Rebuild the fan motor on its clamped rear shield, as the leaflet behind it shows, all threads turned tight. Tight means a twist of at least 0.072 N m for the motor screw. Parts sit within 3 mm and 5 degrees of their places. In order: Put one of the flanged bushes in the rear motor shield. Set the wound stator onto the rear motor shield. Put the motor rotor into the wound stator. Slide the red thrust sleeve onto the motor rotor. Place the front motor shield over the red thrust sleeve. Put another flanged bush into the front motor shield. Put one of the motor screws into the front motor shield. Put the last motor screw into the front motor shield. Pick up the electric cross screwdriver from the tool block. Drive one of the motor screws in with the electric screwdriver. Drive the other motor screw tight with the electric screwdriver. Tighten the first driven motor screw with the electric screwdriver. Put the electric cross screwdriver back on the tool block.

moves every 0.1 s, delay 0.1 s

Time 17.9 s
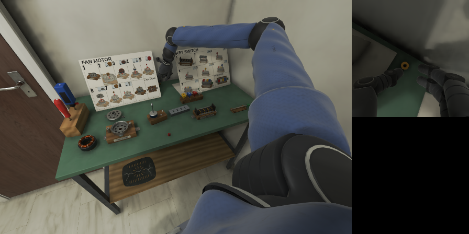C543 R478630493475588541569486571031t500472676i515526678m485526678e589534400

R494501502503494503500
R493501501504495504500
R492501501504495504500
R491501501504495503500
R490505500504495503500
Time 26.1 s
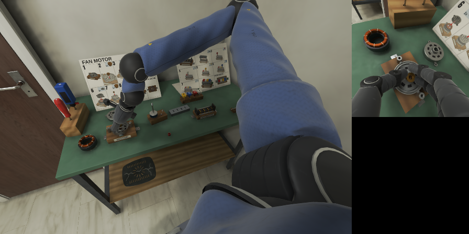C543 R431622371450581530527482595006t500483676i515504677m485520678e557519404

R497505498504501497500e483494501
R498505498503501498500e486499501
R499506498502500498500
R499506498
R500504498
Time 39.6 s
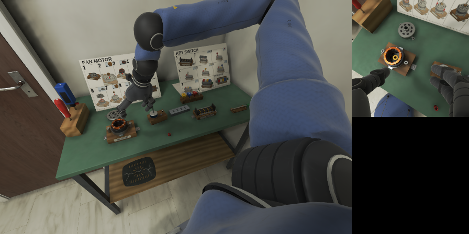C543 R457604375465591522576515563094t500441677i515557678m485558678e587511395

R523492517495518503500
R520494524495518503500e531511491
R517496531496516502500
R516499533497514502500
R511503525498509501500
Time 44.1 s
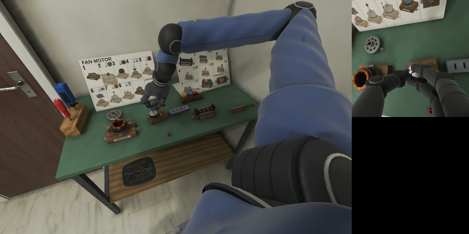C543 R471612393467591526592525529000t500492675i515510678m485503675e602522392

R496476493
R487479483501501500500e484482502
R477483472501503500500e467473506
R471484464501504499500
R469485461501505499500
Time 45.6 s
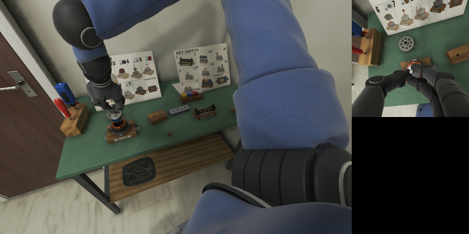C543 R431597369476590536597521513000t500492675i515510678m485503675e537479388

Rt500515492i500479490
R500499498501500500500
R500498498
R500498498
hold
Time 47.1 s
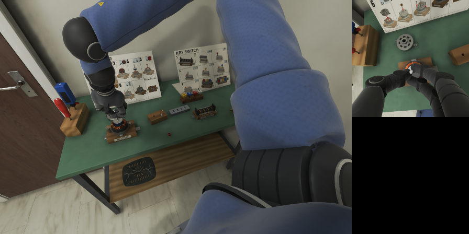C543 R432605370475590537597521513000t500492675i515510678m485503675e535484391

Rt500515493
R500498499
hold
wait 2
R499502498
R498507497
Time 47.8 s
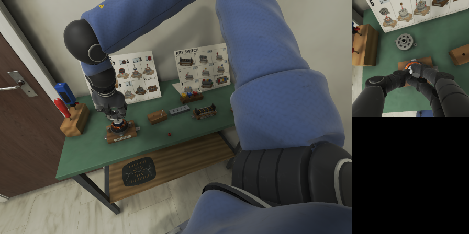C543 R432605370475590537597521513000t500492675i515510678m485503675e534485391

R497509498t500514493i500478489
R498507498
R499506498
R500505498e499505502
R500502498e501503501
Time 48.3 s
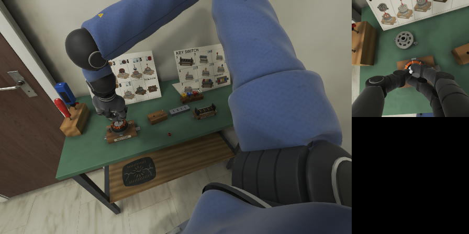C543 R431611370476590537597521513000t500492675i515510678m485503675e531487392

Re502502501
hold
R500499499
Rt500514494i500484493m500493497
Rt500500501i500492497m500505503
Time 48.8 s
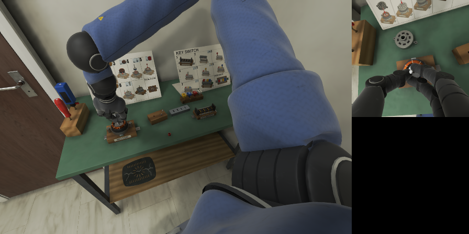C543 R431611370475590537597521513000t500492675i515510678m485503675e531487392

Rt500473510i500522507m500524509
Rt500441509i500549507m500567509
Rt500430500i500576498m500575501
R499499499t500446492i500558493m500552496
Rt500471492m500527493
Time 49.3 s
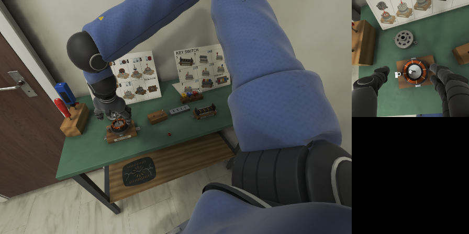C543 R431611370475590537597521513134t500421681i515578682m485577683e531487392

Rt500487495i500513496m500514495
Rt500496498m500508497
R500497498t500502499i500497499m500499498
R500491498t500511500i500488500m500489500
R500482498t500513500i500488500m500489500
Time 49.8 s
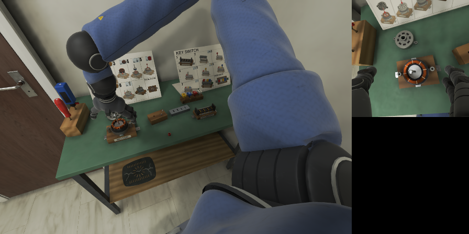C543 R431610370475590537597521513147t500414677i515584678m485584678e531487392

R500471499t500511500i500489500m500489500
R500463499t500507500i500489500m500489500e518482491
R501456499500501500500t500505500i500489500m500489500e521478489
R504453500500501501500t500505500i500489500m500489500e526480489
R514458506501500501500t500506500i500489500m500489500e537487493
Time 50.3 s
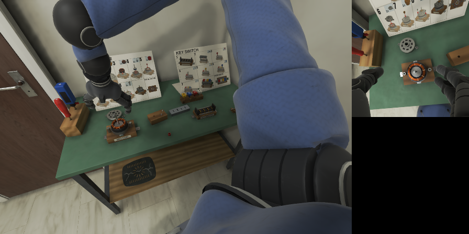C543 R431590370475589537597522512115t500428677i515566678m485566679e541476387

R525467513502500502500t500507500i500489500m500489500e548494495
R535481517502500502500t500508500i500489500m500489500e555493491
R541493519501501502500t500509500i500489500m500489500e558500493
R542503516t500509499i500488495m500489495e557515501
R542511512t500509499i500488490m500488490e552526506
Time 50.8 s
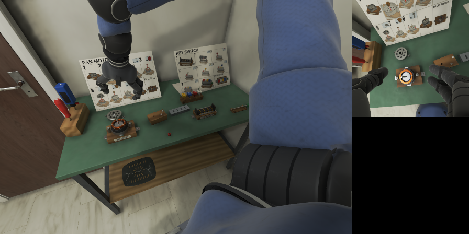C543 R449582379471588539596526512085t500440677i515548677m485548677e568476384

R539520505497500498500t500509499i500487483m500487483e544528506
R536526498495500496500t500509499i500489487m500488487e534526506
R531532492493500494500t500512491i500490492m500489492e522524507
R528534489490501492500t500512487i500490498m500490498e514523509
R527535488488501491500t500512485i500494500m500494500e510522508
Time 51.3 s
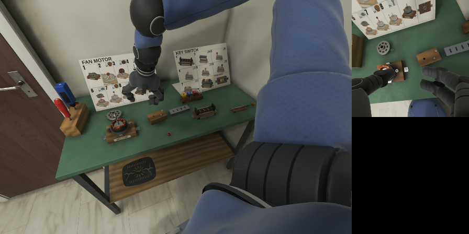C543 R468598378478593529598520510048t500458668i515529660m485528660e583488387

R526535488488500490500t500511490i500495500m500495500
R526536488488500490500t500509495i500497500
R526535488489501491500t500507499
R526535487490501492500t500505500e509523509
R526535487491500494500e511525507
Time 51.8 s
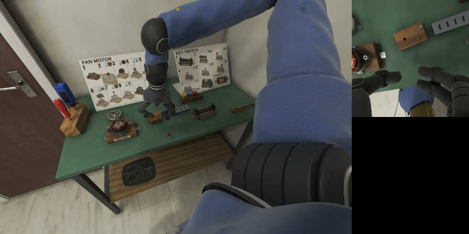C543 R483618371494599509600506506029t500472658i515523660m485523660e586499391

R525534487493500495500t500504499i500498499m500498499e512530508
R523531489495500496500t500503500i500499500m500499500
R515525492497500497500t500502499i500497499m500498499
R507518495t500500501i500501500m500501500
R502509497
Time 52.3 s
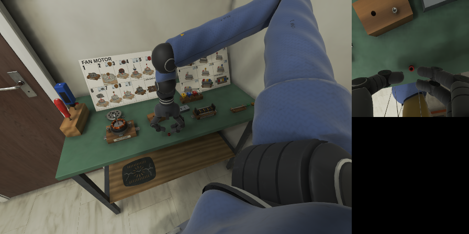C543 R492633367500600500600500506023t500476658i515522660m485522660e588510394

R501501498500500500500
hold
R500499499
R499500499
R499507498
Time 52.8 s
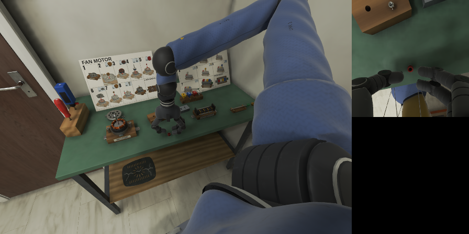C543 R493634367500600500600500506025t500475659i515523660m485523660e589511395

R499514497
R500516498
R500512499
R500506498
hold
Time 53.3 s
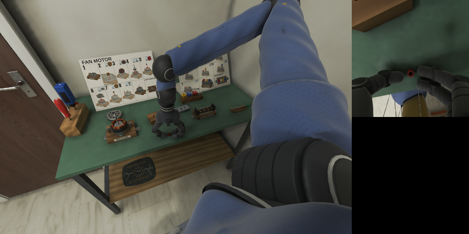C543 R493641366500600500600500506025t500475659i515523660m485523660e587515397

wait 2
R500499499
Rt500505499i500495500m500495500
hold
Rt500505500i500495500m500495500
Rt500503500i500495500m500495500
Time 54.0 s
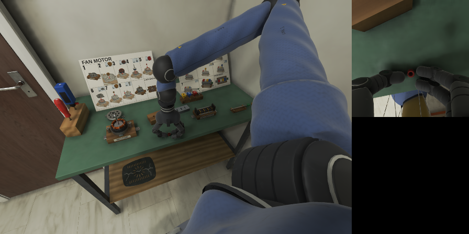C543 R493641366500600500600500506017t500479658i515519660m485519660e587515397

Rt500503500i500495500m500495500
Rt500503500i500495500m500495500
Rt500503500i500495500m500495500
Rt500504500i500495500m500495500
Rt500499500i500501500m500495500
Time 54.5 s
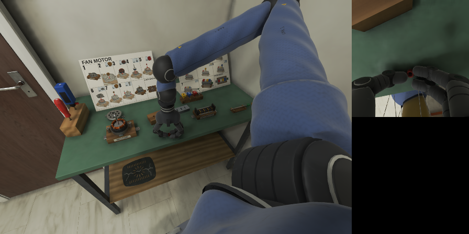C543 R493641366500600500600500506007t500483659i515513660m485512660e587515397

Rm500495500
Rt500502498i500497498m500500499
Rt500504498i500496498m500501499
R499494499m500501499e503497498
R497486499i500496499e503491496
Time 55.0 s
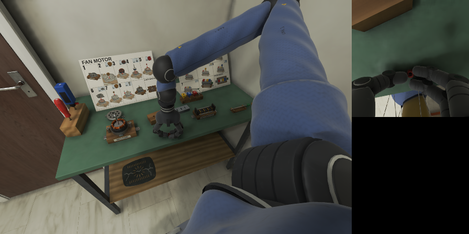C543 R493641366500600500600500506005t500484658i515514660m485509659e587514396

R488478499
R476474499
R465470501i500495498
R459467501500499499500
R456465501e465473499
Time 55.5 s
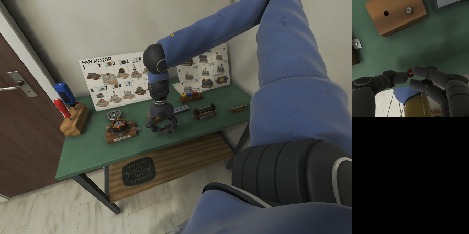C543 R481628367500600500600500506004t500484658i515513661m485509659e574503396

R456465501500499500500e466475497
R455465501e468476496
R455467501500499500500e466480496
R453470501500498500500e463481495
R450475501e459484495
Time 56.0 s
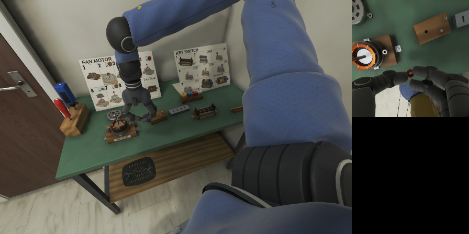C543 R458611369501600500600499508004t500484658i515513661m485509659e553489393

R450478501e460487495
R452482501e462491495
R460488501500499501500e468495496
R471496500e477499498
R483502500
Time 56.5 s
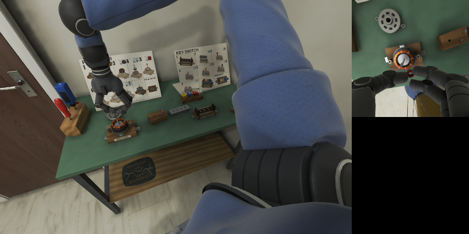C543 R434602370501600500599499510004t500484658i515513661m485509659e534483390

R493506499
R499505499
hold
R500499498
hold
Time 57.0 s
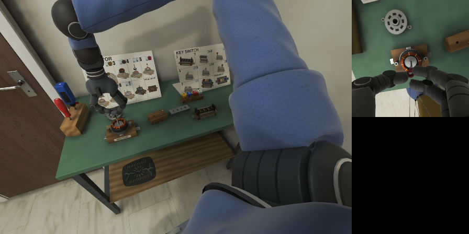C543 R431604370500600500599500510004t500484658i515513661m485509659e532484391

hold
hold
R500500499501500499500
R500502499502500498500
R500502499503500497500
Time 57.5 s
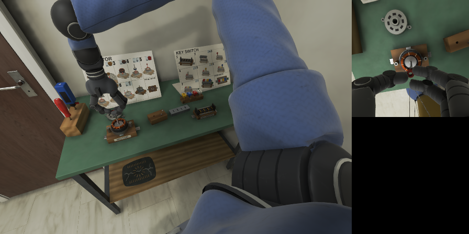C543 R431605370502600501599498510004t500484658i515513661m485509659e530484390

R500502499503500496500
R500502499502500496500t500502500i500495497
R500503499502500497500
R500504499
R500504499
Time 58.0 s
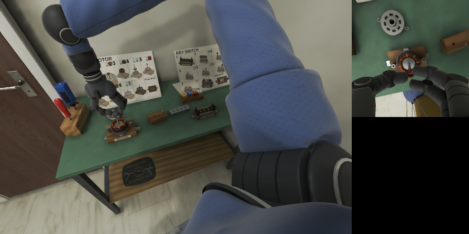C543 R431607371507600505599493510004t500484659i515513661m485509659e524483389

R500504499
R500503499
hold
hold
hold
R500505498
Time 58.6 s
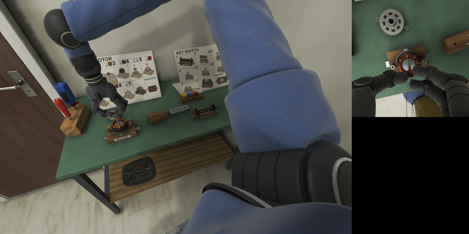C543 R431609371507600505599493510004t500484659i515513661m485509659e524484390

R500512499
R500516499
R500516499
R500516499e496509505
R500516498
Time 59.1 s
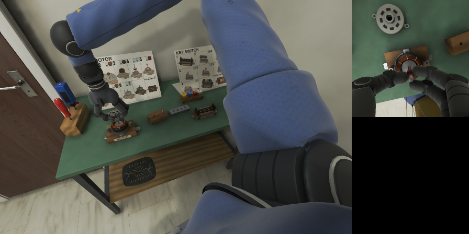C543 R431617371507600504599492510004t500484659i515513661m485509659e522489392

R499512498
R500508499
R500503499
hold
R500499498
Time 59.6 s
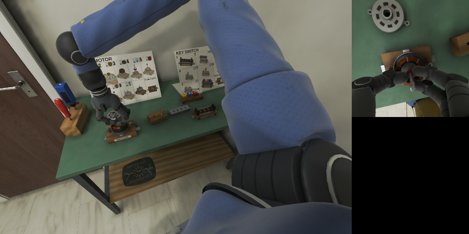C543 R431622371507600505599493510004t500484659i515513661m485509659e520491393

hold
hold
Rt500501500i500499499
Rt500499500i500501500m500501500
Rt500498500i500502500m500503500
Rt500496500i500503500m500504500
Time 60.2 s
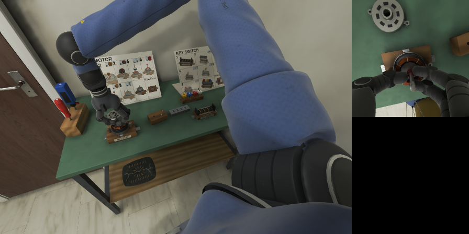C543 R431622371507600505599493510006t500483659i515514661m485509659e520492393

Rt500495500i500505500m500505500
Rt500495500i500507500m500510501
hold
hold
Ri500501499
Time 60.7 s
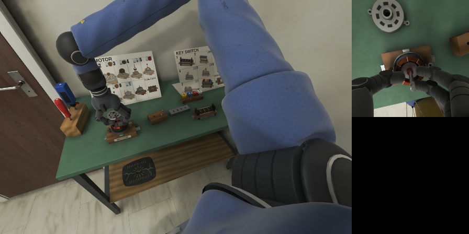C543 R431622371507600505599493510021t500477659i515521661m485520660e520492393

hold
Rm500501500
R500498499
R500492499
R500485499
R500479498
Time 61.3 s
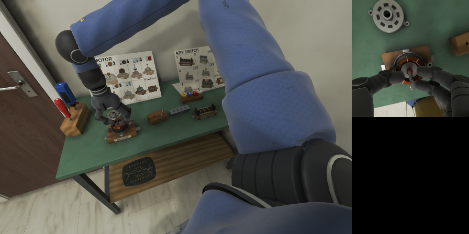C543 R431619371507600505599493510022t500477659i515522660m485522660e521490392

R499477498
R499479499
R500485499e504492496
R500492499
hold
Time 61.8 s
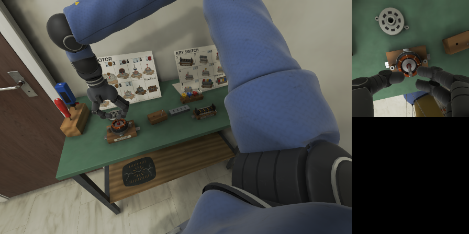C543 R431610371507600505599493510022t500477659i515522660m485522660e524485390

hold
R500499508501505502500t500496499i500504500m500504500
R501498519503510504500t500488500i500513500m500513500
R502498528505516508500t500485506i500520512m500520512
R502499531507521512500t500480516i500519516m500519516
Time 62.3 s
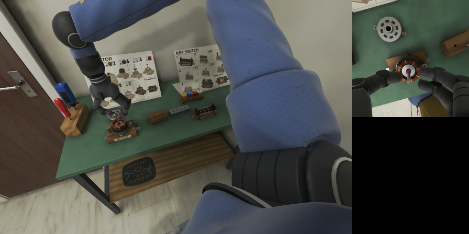C543 R432610379502600508600499496045t500466661i515534664m485534664e530487392

R502500531508524515500t500477516i500524514m500524514
R500500528507526517500t500476510i500517506m500517506e536515509
R497501525504528516500i500516503m500516503e529515508
R492503523500529513500i500509501m500509501
R486507521495530508500t500497499
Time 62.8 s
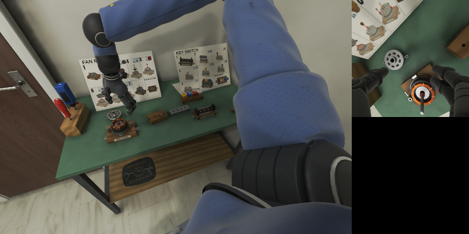C543 R430612394483597520583525450103t500436677i515562678m485562678e544494397

R481510518491529503500
R477512514489528498500
R474513510487528494500e455513502
R469516508488526492500e446514500
R468517508490522492500e446518499
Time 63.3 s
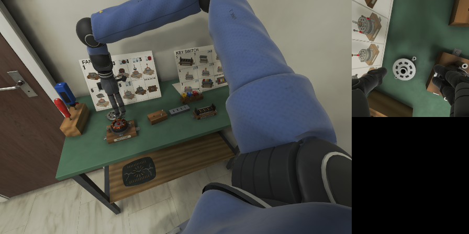C543 R418619402495600505546507412106t500435677i515563678m485563678e526502398

R477517505495514495500e462518500
R488515502498508498500e480514501
R496507499
hold
hold
